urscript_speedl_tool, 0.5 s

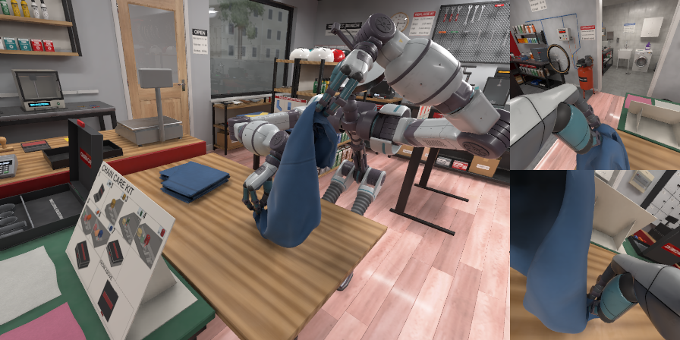R 32 503 819, 2 100 -5, -89 0 -46, 0, tips 19 43 153, 31 61 154, 7 62 153. L 181 105 673, -49 87 -1, 8 5 100, 0, tips 20 -41 153, 31 -60 154, 6 -58 153. Base. Camera 572, 2 39 92, 100 -5 0

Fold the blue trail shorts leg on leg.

speedl(in_tool([-0.088, 0.019, -0.159, 0.03, 0.20, -0.12]), a=5) # right
rq_move(255) # right
set_thumb([0.000, 0.000, 0.000]) # right
set_index([0.000, 0.000, 0.000]) # right
set_middle([0.000, 0.000, 0.000]) # right
speedl(in_tool([-0.021, -0.003, 0.000, -0.16, -0.02, 0.27]), a=5) # left
rq_move(255) # left
set_thumb([0.000, 0.000, 0.000]) # left
set_index([0.000, 0.000, 0.000]) # left
set_middle([0.000, 0.000, 0.000]) # left
set_base([0.000, 0.000, 0.000])
